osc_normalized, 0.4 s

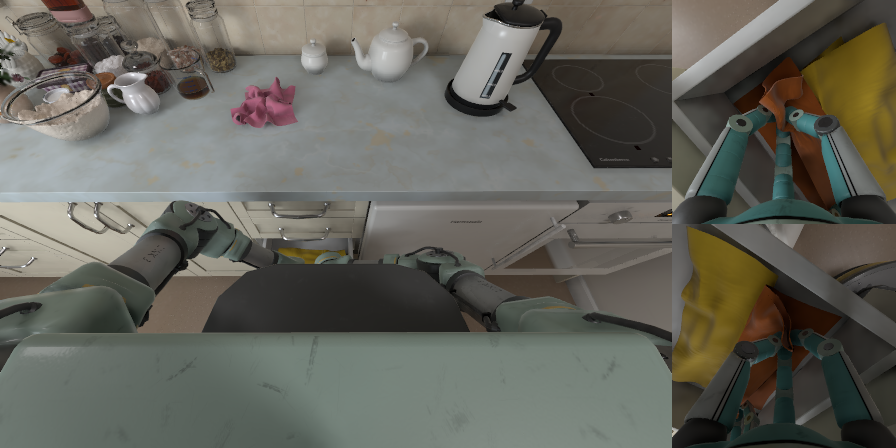R 349 12 515, 14 -1 -99, -99 0 -14, 0, tips 0 -3 148, 9 8 148, -5 4 148. L 350 191 514, 14 27 -95, 99 -3 13, 1, tips 0 7 147, 8 -5 147, -8 -6 148. Base. Head 0 60. Camera 92 1 1386, 50 0 -87, 0 -100 0

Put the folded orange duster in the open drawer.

[-0.033, -0.001, -0.039, 0.001, 0.015, -0.002, 0.23, 0.000, 0.000, 0.000, 0.000, 0.000, 0.000, 0.000, 0.000, 0.000, -0.037, -0.003, -0.041, 0.013, 0.016, 0.000, 0.27, 0.000, 0.000, 0.000, 0.000, 0.000, 0.000, 0.000, 0.000, 0.000, 0.000, 0.000, 0.000, 0.000, 0.000]
